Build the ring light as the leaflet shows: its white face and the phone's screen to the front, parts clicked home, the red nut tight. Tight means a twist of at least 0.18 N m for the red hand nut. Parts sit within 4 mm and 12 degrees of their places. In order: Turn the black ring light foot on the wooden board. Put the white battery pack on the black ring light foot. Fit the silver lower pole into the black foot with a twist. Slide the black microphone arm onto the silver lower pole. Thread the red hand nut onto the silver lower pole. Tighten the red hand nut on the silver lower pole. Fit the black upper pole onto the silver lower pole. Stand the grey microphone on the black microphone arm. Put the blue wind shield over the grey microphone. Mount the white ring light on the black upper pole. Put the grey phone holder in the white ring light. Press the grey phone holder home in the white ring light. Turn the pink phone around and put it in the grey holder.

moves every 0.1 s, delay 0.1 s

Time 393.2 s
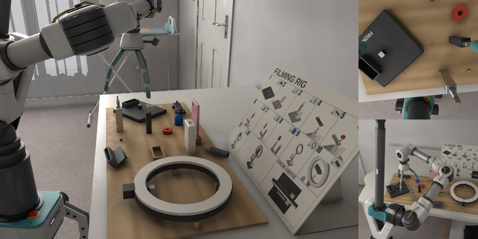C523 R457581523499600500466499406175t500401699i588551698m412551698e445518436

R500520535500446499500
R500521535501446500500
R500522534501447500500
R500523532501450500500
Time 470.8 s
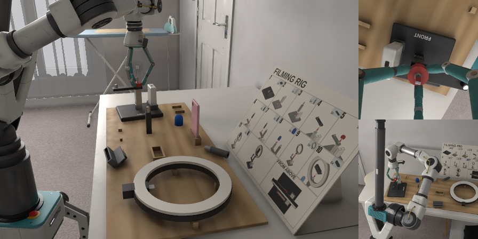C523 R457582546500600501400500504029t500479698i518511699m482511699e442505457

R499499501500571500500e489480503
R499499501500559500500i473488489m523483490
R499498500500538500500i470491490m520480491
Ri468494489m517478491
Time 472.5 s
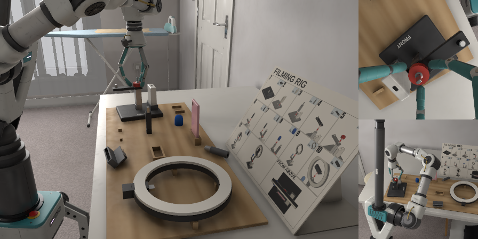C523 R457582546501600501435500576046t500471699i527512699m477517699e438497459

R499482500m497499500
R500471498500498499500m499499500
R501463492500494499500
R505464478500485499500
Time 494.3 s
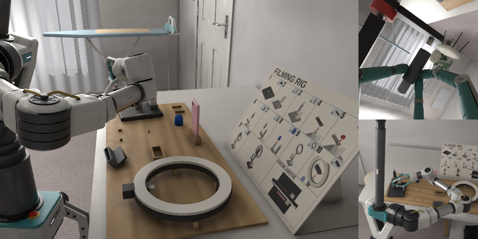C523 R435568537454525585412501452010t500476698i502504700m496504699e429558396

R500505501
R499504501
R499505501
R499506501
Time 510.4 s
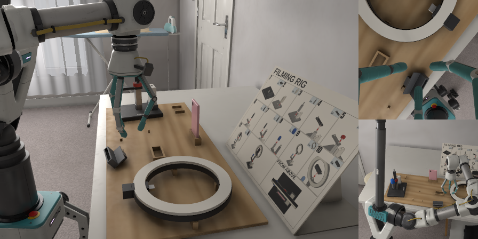C523 R466580429499600501404499472044t500472699i525515700m475515700e396518376

R515525437499504499500
R511526450499503499500e488515491
R507525465499503499500
R503517482
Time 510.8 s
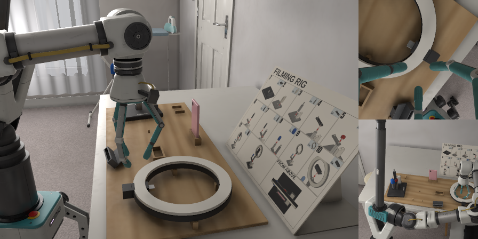C523 R472589408500600501403500477044t500472699i525515700m475515700e390525371

R501508493
hold
hold
hold
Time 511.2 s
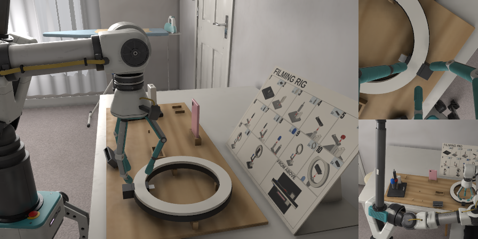C523 R473593403500600500402500478044t500472699i525515700m475515700e389526370

hold
hold
hold
R500497501
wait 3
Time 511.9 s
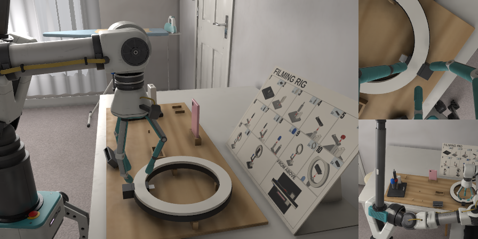C523 R473593403500600500402500478044t500472699i525515700m475515700e389526370

Rt500490501
Rt500488502
Rt500488502
Rt500488501
Rt500490500
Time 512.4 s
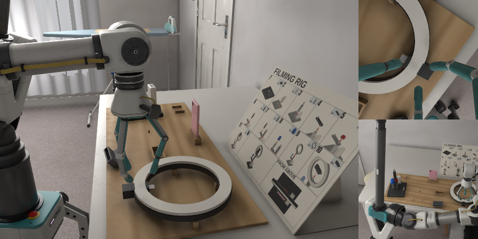C523 R473593403500600500402500478053t500459701i525515700m475515700e389526370

Rt500492500
Rt500492499
Rt500493499
Rt500493499
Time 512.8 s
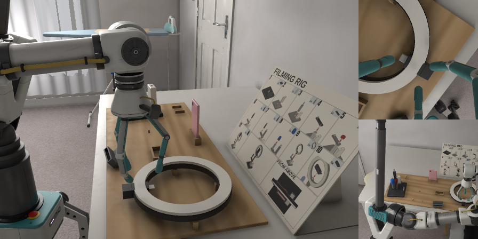C523 R473593403500600500402500478061t500447701i525515700m475515700e389526370

Rt500496499
hold
hold
R497510502
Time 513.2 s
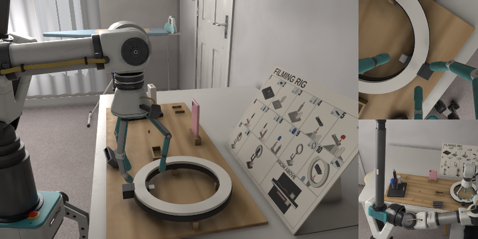C523 R473593403500600500402500478066t500440700i525515700m475515700e389526370

R496520503
R496529502500499501500
R498529502
R501523502
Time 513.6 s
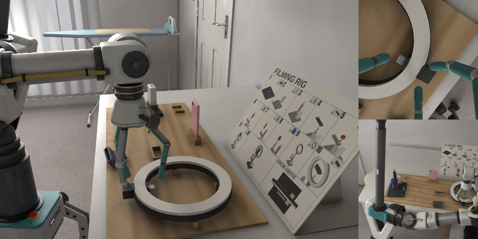C523 R472600403500600500403500478066t500440699i525515700m475515700e389528370

R502516502
R502508502
hold
hold
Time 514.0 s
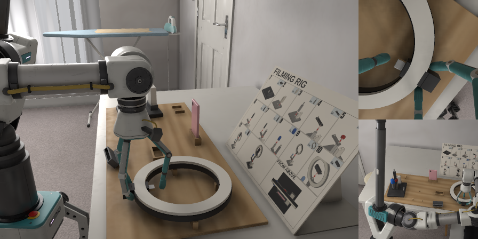C523 R473606403499600500403499477066t500440699i525515700m475515700e390530370

hold
Rt500503500i497498500m503498500
Rt500505500i495497500m504497500
Rt500505500i495497500m504497500
Rt500505500i495497500m504497500
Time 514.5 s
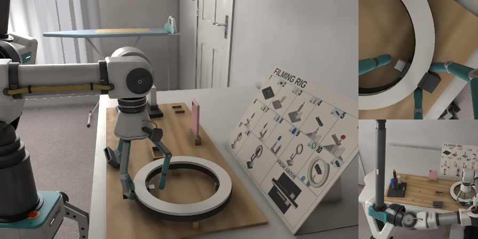C523 R473606403500600500403500477058t500444699i522513700m479512700e390530370

Rt500505500i500500499m505497500
Rt500505500m501500500
Rt500505500
Rt500505500
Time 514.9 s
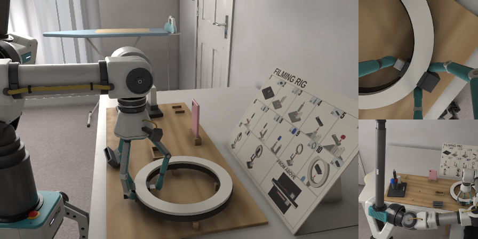C523 R473606403500600500403500477052t500451699i522512699m480511700e390530370

Rt500505500
Rt500514498i483490494m519489493
Rt500529494i465479485m537478483
Rt500541489i452472474m549471472
R499497501
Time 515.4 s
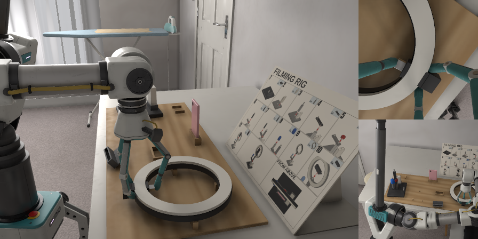C523 R473606403500600500403500477046t500455699i520512699m482511699e390530370

R499491501t500538490
R499483502m546471473
R499471508502498500500i454472475
R498462517505494500500
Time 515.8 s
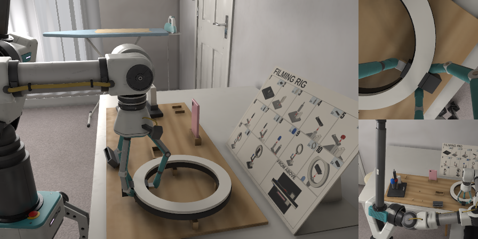C523 R473603403499600500403499477046t500456698i519512698m483512699e390530370

R496456531510489501500
R495456542514485502500
R495458551517482503500e512489509
R494462555518481503500e514491508
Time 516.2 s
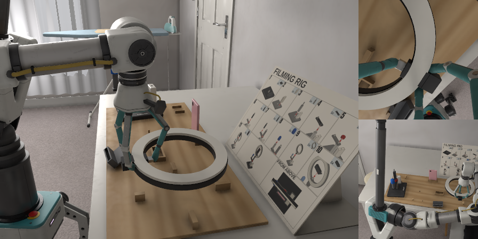C523 R472590414496599511406500465046t500456698i519512698m483511699e392527371

R494466557519480501500e514493509
R493469557521480500500
R494471558522480499500i453473474
R493472558522481498500
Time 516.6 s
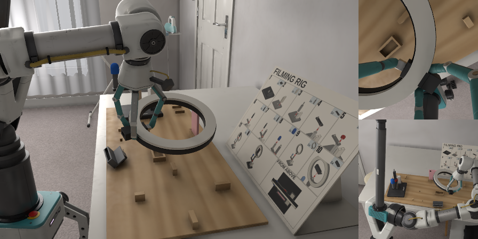C523 R470579434489595530416508446046t500456698i519512698m483511699e397524374

R493474559522481497500
R493475559523482496500e515506506
R493476560524482495500e515508506
R493476560524483494500e515510506
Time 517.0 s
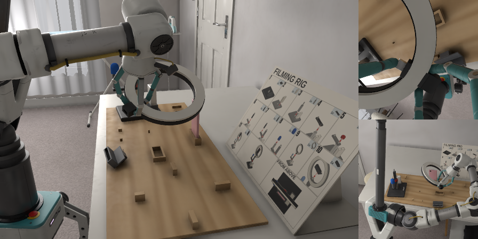C523 R467570455482585550430525433046t500456698i519512698m482511699e402525376

R493477560525484493500e514513505
R493478560525484493500e517514507
R493479561525485492500e516515507
R493479561525486491500
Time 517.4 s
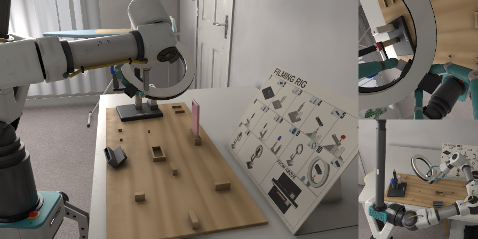C523 R465562476477570567446548431046t500456698i519513698m482511699e407528379

R493480561526487490500
R493480561526488489500
R492481562527489489500e520525511
R493481562527491488500e520526512
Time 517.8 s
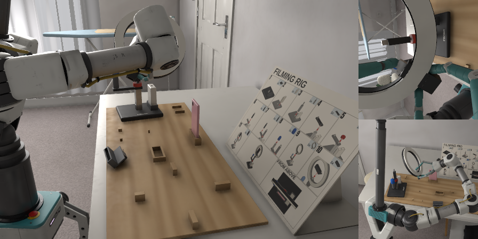C523 R463555497472552581463572441045t500456698i519513698m482511699e414533382

R492482562527492488500e522528515
R492483562527493487500e524533518
R492484563527494487500e525537521
R492485564527495487500e526541525
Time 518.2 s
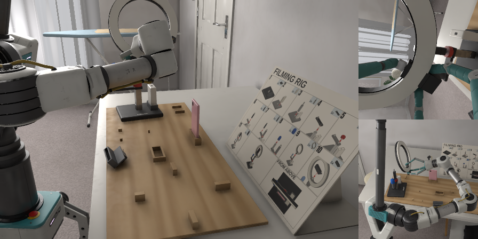C523 R460548518469530590480591463045t500457698i519513698m482512699e421541387

R492487563527497487500t500537491i455472475m547472473e525545529
R492490560525498487500
R493498548521499489500
R495505534515500492500
